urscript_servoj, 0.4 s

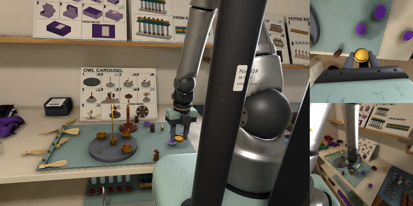R joints -10 26 4 143 -8 12 12, 342 71 888, 0 0 -100, 16 -99 0, 43. Torso joints 580. Camera -304 291 1295, 92 -17 -36, -16 -99 4
servoj([-0.1729, 0.4485, 0.0653, 2.4883, -0.1469, 0.2037, 0.2137])
rq_move(155)
set_torso([0.580])

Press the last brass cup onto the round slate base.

servoj([-0.4742, 0.4633, 0.0443, 2.3777, -0.0769, 0.2982, 0.4438])
rq_move(168)
